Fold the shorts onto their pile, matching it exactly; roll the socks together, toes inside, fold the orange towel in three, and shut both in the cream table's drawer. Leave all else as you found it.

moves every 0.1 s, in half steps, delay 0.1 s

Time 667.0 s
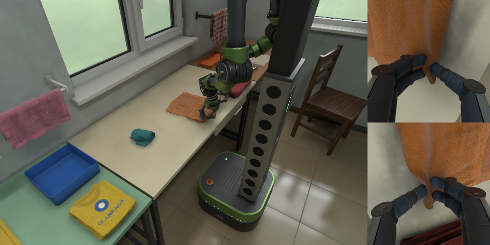C538 R547699557472594518420467550003t500490643i512511645m488511645e619594562 L523699514472594517582533454003t500509643i512489645m488490645e544593445

R518462489506504510500 L504460498505508512500
R515460490505504512500 L503460499505508512500
R510460494506504510500 L501460498503508511500
R506458497504502509500 L500458500504506509500
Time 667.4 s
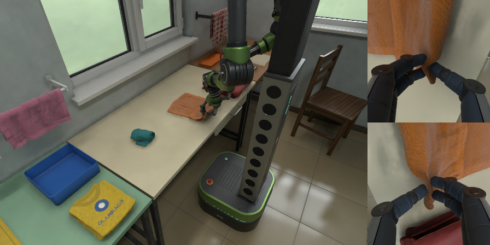C538 R550691555466591523424459550003t500491643i512511645m488511645e629591567 L524691514466591523576541450002t500509643i512489645m488490645e543590436

R503458499503502506500 L499458502503502506500t500479488
R500458500501500505500 L498456503503500506500
R500458500504500505500 L496456502503500506500
R497456501504500505500 L494456503
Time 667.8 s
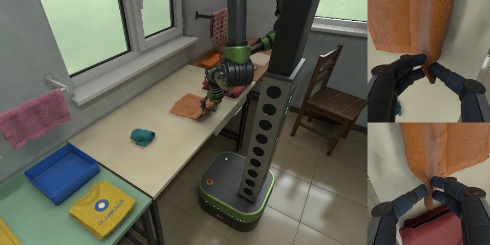C538 R550684555463590524426456550003t500491643i512511645m488511645e632589568 L523684514463590524574545450002t500509643i512489645m488490645e543589433

R499456502504500505500 L495458501502500504500
R498456503 L494458503502500504500
R496458502502500504500 L495458504502500504500
R494458503502500504500 L494458506502500504500
